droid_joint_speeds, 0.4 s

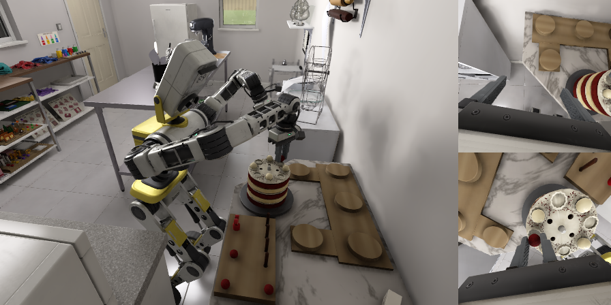R joints 115 -2 -94 60 114 -99 -87, 464 51 171, 0 0 -100, -51 -86 0, 23. L joints 151 67 -115 130 -80 88 64, 374 261 199, 50 4 -87, 9 -100 0, 110. Torso joints 310. Base. Camera 602 -732 676, -35 77 -53, 91 41 0

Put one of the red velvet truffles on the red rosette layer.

[-0.05, 0.01, -0.01, 0.06, -0.03, 0.04, 0.01, 0.80, 0.00, 0.00, 0.00, 0.00, 0.00, 0.00, 0.00, 0.00, 0.000, 0.000, 0.000, 0.000]
